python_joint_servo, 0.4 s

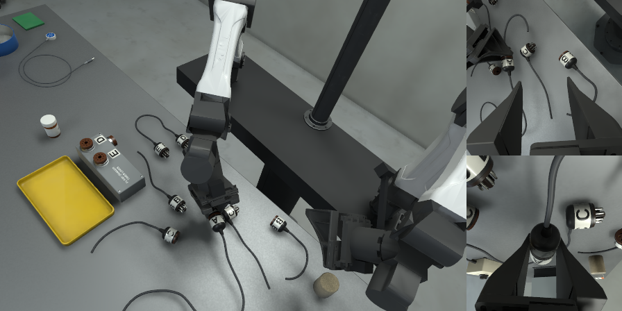R joints 39 34 92 26 70 -26, 406 36 55, 13 55 -82, -94 32 7, 31. L joints -13 -2 122 65 48 37, 288 215 176, 9 -67 -74, -76 43 -48, 54. Camera 681 270 741, -49 -38 -79, -73 67 13
right.servo_j([0.686, 0.588, 1.606, 0.448, 1.220, -0.446])
right.gripper.move(0.031)
left.servo_j([-0.230, -0.029, 2.123, 1.142, 0.831, 0.642])
left.gripper.move(0.054)

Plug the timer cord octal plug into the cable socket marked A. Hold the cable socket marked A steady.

right.servo_j([0.670, 0.651, 1.644, 0.377, 1.249, -0.525])
right.gripper.move(0.021)
left.servo_j([-0.252, -0.037, 2.100, 1.175, 0.831, 0.623])
